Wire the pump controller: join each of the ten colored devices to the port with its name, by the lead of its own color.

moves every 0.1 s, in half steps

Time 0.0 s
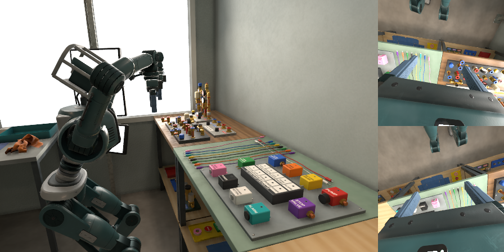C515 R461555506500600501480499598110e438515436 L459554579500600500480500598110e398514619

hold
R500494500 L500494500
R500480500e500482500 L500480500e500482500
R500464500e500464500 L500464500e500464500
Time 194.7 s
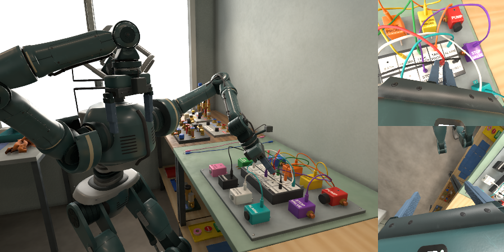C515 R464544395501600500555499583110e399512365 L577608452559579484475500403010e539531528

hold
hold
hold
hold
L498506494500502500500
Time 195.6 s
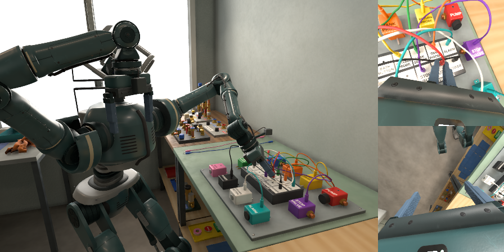C515 R464544395500600500555499583110e399512365 L577610451560579484473501404010e540531526

L502514500
L500516500
L500516500
L500516500
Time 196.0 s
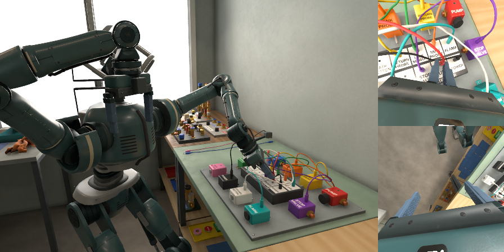C515 R464544395501600500555499583110e399512365 L577614451559579484473501404010e541533525

L500516500
L500520500
L500526500
L500534500
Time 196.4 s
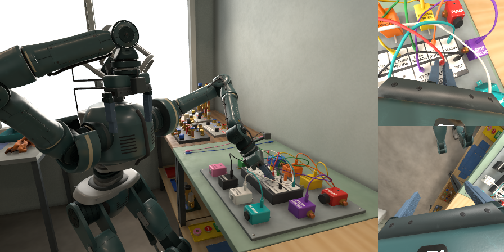C515 R464543395501600500555499583110e399512365 L577614451561577484474501404010e541533524

L502540500
L502540500
hold
hold
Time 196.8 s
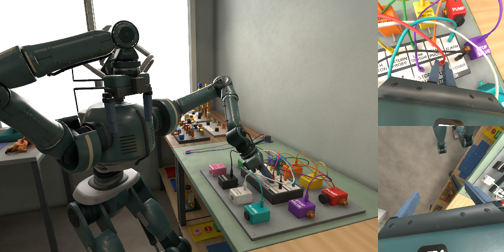C515 R464544395501600500555499583110e399512365 L577617451561577484474501404010e542534524

hold
hold
hold
hold
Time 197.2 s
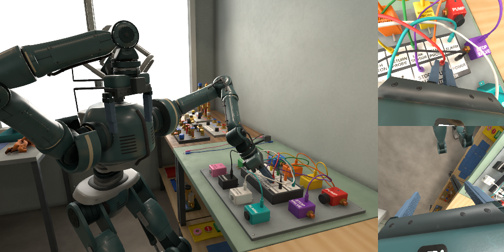C515 R464544395501600500555499583110e399512365 L577617451561577484474501404010e542534523

L500510500500500502500e504508504
L500500500500500500500
L500498500
hold
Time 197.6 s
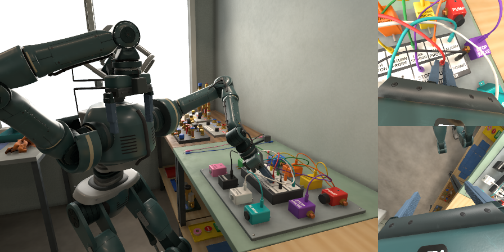C515 R465544395500600500555499583110e399512365 L577617451561577484474501404010e542534524

hold
hold
hold
L500498500500500500510
L500498500500500500509
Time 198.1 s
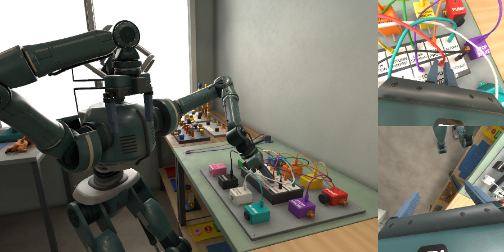C515 R464544395500600500555499583110e399511365 L577617451561577484474501404014e542534524

L500498500
hold
L500498500
L492486504
L484466509498498500500
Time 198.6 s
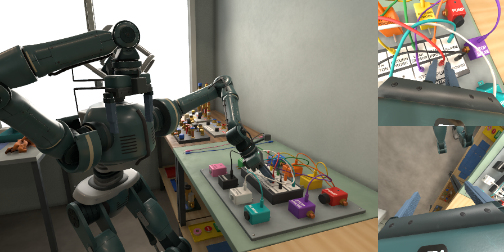C515 R465544395500600500555499583110e399511365 L576615451561577484474501404019e541533525

L479436513494492502500
L479408513490480504500e474464535
L487386513478456507500e473462529
L497374518466436511500e471462525
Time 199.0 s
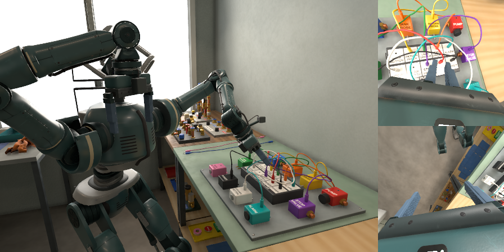C515 R464544395500600500555499583110e399512365 L573596454562577487492491401019e536526532

L510382536460422510500e473468531
L521400561456416508500e476482539
L534436586454412504500e482500553
L542474602454410500500e487518560
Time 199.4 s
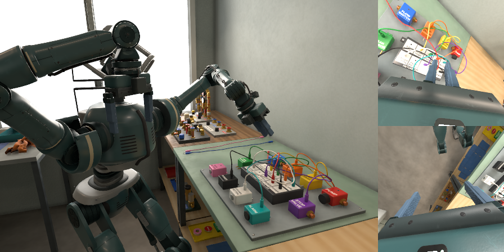C515 R464544395501600500555499583110e399512365 L577574467561579500551460423019e531522541

L546498606454408496500e491528560
L546508606452406494500e494534556
L544512606452406490500e494536552
L542510606455406486500e492538548
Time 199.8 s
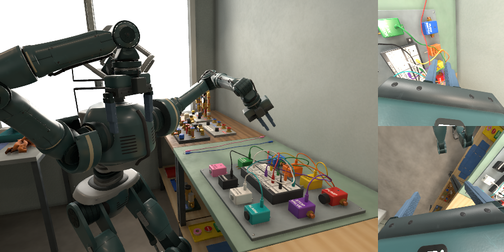C515 R464544395501600500555499583110e399512365 L587575490560579514580441492019e529530554

L542510606455408482500
L542510606455408478500
L542510606457408474500
L539514608457410472500
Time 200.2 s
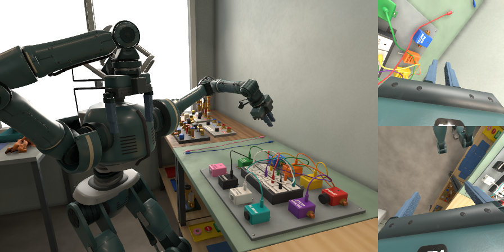C515 R464544395501600500555499583110e399512365 L596576511558577526556439556019e527538563

L537524610457412468500
L535536608459414466500
L534554604461416464500
L530572597464418462500
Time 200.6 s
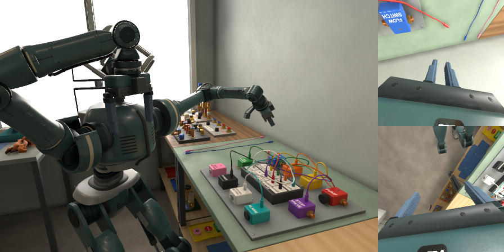C515 R464544395501600500555499583110e399512365 L605584538554574541483462591019e524548571

L522592589466422461500
L519602577470430461500
L513596561479448469500
L508580544487466477500
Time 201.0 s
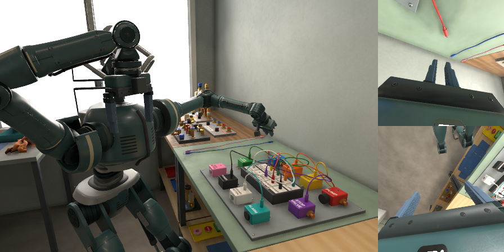C515 R464544395501600500555499583110e399512365 L609603554550570550436491576019e523556573

L503562526493482488500
L501542512e502512500
L500522504
L500512502
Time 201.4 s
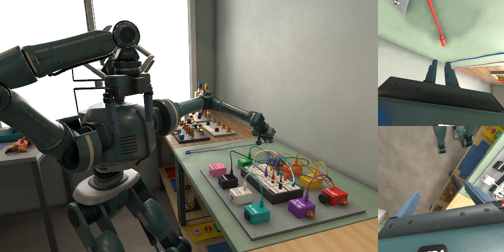C515 R464544395501600500555499583110e399512365 L610616559549569553427499569019e524559573

L500504498
L500500498500500500500
hold
hold
